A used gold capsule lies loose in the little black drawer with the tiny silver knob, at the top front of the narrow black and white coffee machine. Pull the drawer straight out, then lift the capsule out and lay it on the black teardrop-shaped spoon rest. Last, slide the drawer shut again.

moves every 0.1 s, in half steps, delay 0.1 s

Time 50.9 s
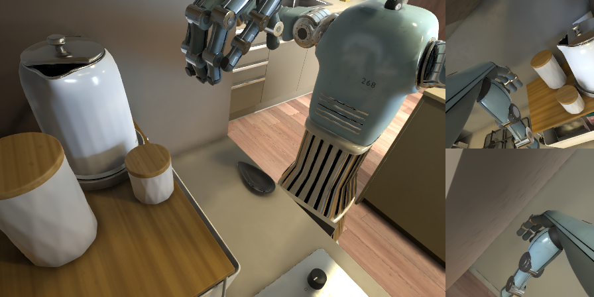C542 R476562439500600500429500430108t516523626i525655627m507655627r489656622l472656603e515569517 L507532329500600500571500570108t516477626i525345627m506345627r489344622l472344603e596524332

hold
Li499500500m500502500
Li497500500m499522502r499512503l500503502
Li494500500m498556492r499548501l502530515
Li493500500m500573472r500579478l507571508
Lm502561455r502576450l509587473
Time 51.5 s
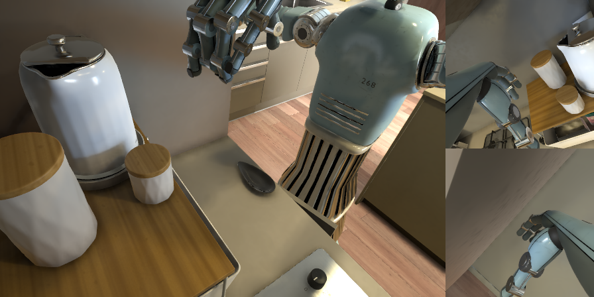C542 R476562439500600500429500430108t516523626i525655627m507655627r489656622l472656603e515569517 L507532329500600500571500570096t516477626i520345627m504385625r488376626l473362614e596524332

Li497500500r501543455l505562447
Lr501512473l501523456
Lt500501500m500502494r501502491l501503481
Lr501502496
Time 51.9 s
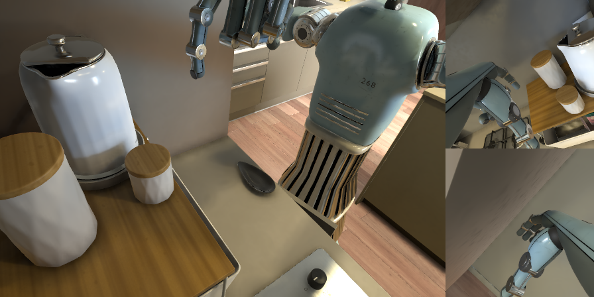C542 R476562439500600500429500430108t516523626i525655627m507655627r489656622l472656603e515569517 L507532329500600500571500570073t516477627i516345627m507431583r490435575l479439568e596524332

L499506507497504500500t500488501i500512500r501502496l501500495
L495518519492512501500t500478501
L490530528484520500500i500512500
L488540537479526500500t500492499i500512500l501500499
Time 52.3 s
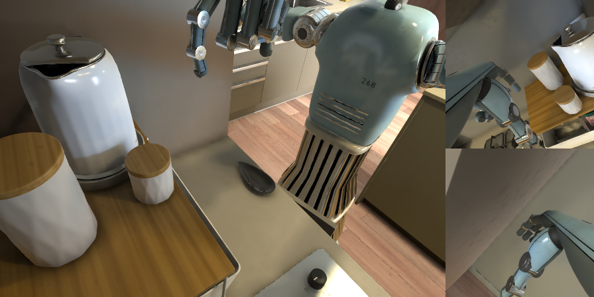C542 R476562439500600500429500430108t516523626i525655627m507655627r489656622l472656603e515569517 L506536332500600493577505564049t516460628i516357627m507431582r491437571l479439563e597526330

L484544544477530502500t500498500i500512500
R503498500 L483546545477530502500t500498498i500512500
L484546544477530502500t501495498i500512500
L485546545479530500500t500494500i500512500
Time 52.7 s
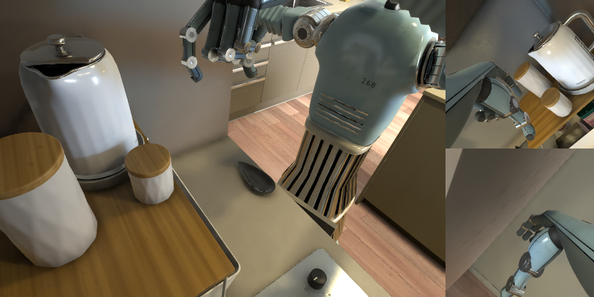C542 R476562439500600500429500430108t516523626i525655627m507655627r489656622l472656603e515569517 L502546341495597476589516543039t516457628i516372627m507431582r491437571l479439563e597532327

L485548545479530500500t500488500i500512500
L484546544477532502500t500488500i500512500
L485546542477532502500t500488499i500512500
L485546542477530502500t500488499i500512500e500518494
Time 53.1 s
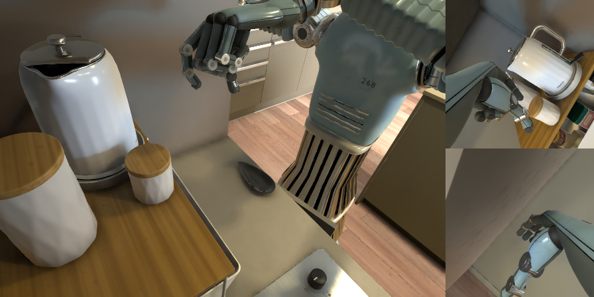C542 R476562439500600500429500430108t516523626i525655627m507655627r489656622l472656603e515569517 L498555349488592463595521521022t517446628i516385627m507430582r491437571l479439563e597537326

L485546540477530502500t500488499i500505500e498518496
L485544537479530500500t499489501i500504500
L486542535479530500500t499490500i500501500
L484540534477532502500t499498500i501506499m500501498r500500498l501500498
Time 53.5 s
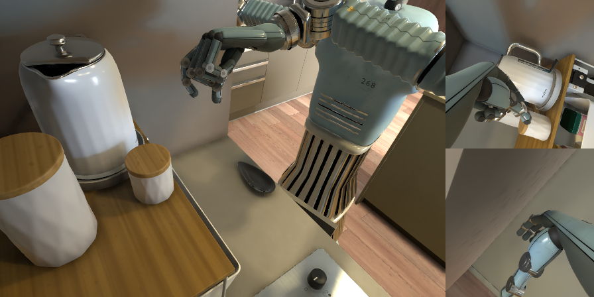C542 R476562439500600500429500430108t516523626i525655627m507655627r489656622l472656603e515569517 L494564357477585452597523495004t518432628i516393627m507430582r491437571l479439563e596542325

L483542533477532502500t498502500i500502500m500501500r500499500l501500500
L483542533477530502500t499496498r500500501
R500500500 L477548533477530502500t499496500i500501500m500501499r499500500l501500500
L471554538477530502500i500501500m500500499r499500501l501500500
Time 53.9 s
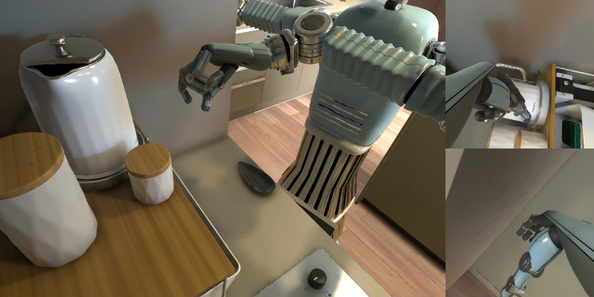C542 R476562439500600500429500430108t516523626i525655627m507655627r489656622l472656603e515569517 L490573364464575444593521469002t517431627i517395627m507431582r491437571l480439563e595547324

L463558537477530502500t499497501r499500500
L462556536477532502500t499500500i500502500m501500497r500500498l501500498
L461554527477530502500m501501496r500500496l501500496
L461550522477530502500t498502499i499500500m501499500r500500501l501500500
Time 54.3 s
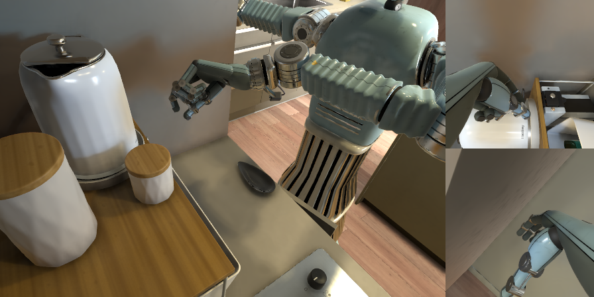C542 R476562439500600500429500430108t516523626i525655627m507655627r489656622l472656603e515569517 L480586373448562442581514443000t518426627i517396627m507433581r491437569l479439561e589555326

L459548521479530500500t497504500e475506518
L459548521479530500500t498501499e472502521
L465540517480526502500m500499500e476498519
L474530512485520503500e483500514
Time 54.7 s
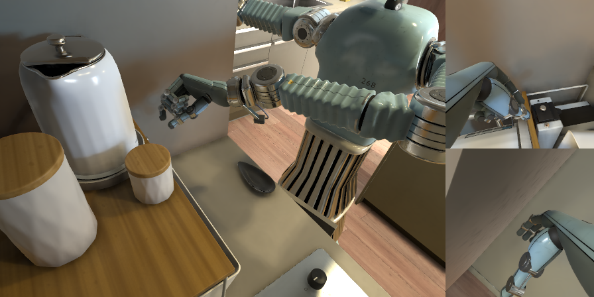C542 R476562439500600500429500430108t516523626i525655627m507655627r489656622l472656603e515569517 L472596377437554444568504427000t517428627i516395627m507431581r491437572l479439562e585556330

L485516506492514501500e491500508
L494506500e493502505
Le500500500
hold
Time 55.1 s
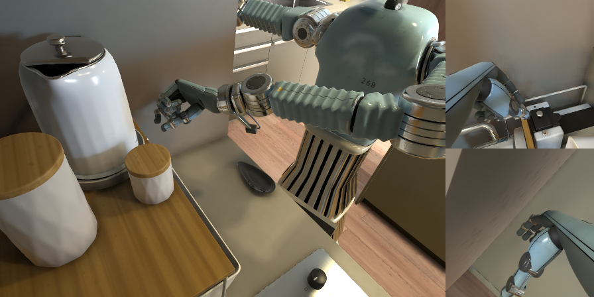C542 R476562439500600500429500430108t516523626i525655627m507655627r489656622l472656603e515569517 L468598379432550447562500421000t517427626i516395627m507431581r491437572l479439562e582557332

hold
hold
L490514494
L479528488
L476534485499500502500
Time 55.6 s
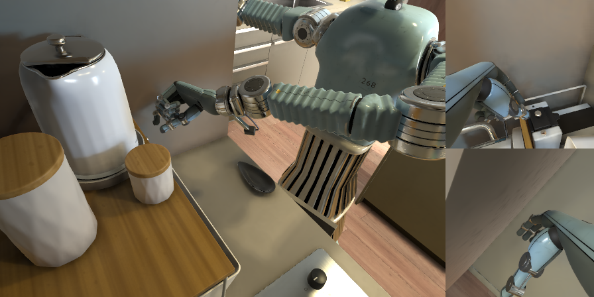C542 R476562439500600500429500430108t516523626i525655627m507655627r489656622l472656603e515569517 L467600378432550447562500421000t517427626i516395627m507431581r491437572l479439562e582557332

L476530485
L480520486
L485510487
L486506491
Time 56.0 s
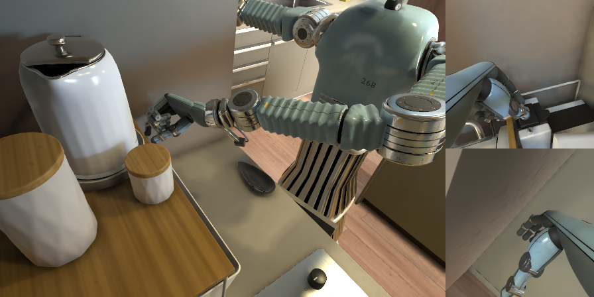C542 R476562439500600500429500430108t516523626i525655627m507655627r489656622l472656603e515569517 L461606375432550447562500421000t517427626i516395627m507431581r491437572l479439562e579563335

L488502490
L492500494
hold
hold
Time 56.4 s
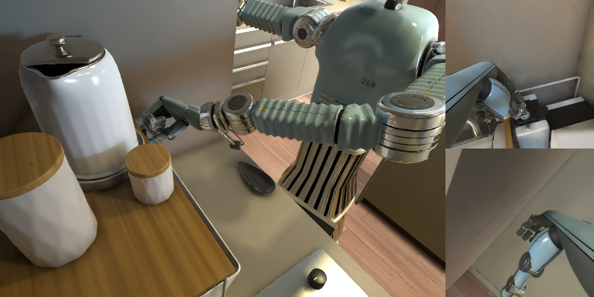C542 R476562439500600500429500430108t516523626i525655627m507655627r489656622l472656603e515569517 L460607373432550447562500421000t517427626i516395627m507431581r491437572l479439562e578563336

Lt499496500i501505500
Lt499494500
Lt499494500
Lt499496499i499500500
Lt499503500i500502499
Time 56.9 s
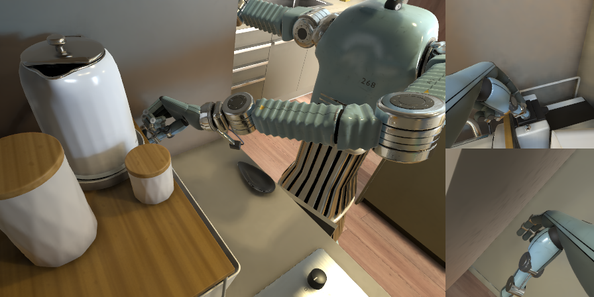C542 R476562439500600500429500430108t516523626i525655627m507655627r489656622l472656603e515569517 L459607373432550447562500421000t517425628i517397628m507429582r491437572l479439562e578563336

Lt499499499i501507498m500502497r500500497l501500498
Lt500495498i502512497m500501496r500500496l501500496
Lt500493498i502512497m500501496
Lt500493497m500501496r500500496l501500496
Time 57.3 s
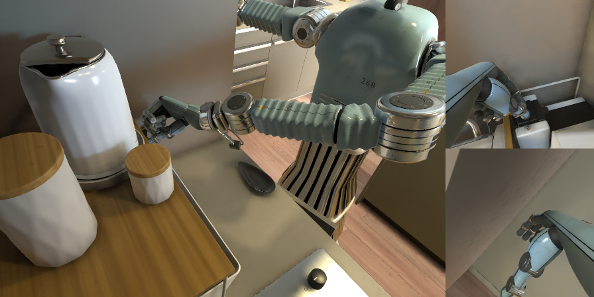C542 R476562439500600500429500430108t516523626i525655627m507655627r489656622l472656603e515569517 L459607373432550447562500421000t517425627i517400627m507430580r491438569l479439560e578563336

Lt500491496i502513497m500501496r500500496l501500497
Ll501500497
L503498500m500501496r499500496l500500497
Lm500501496r499500496l500500497
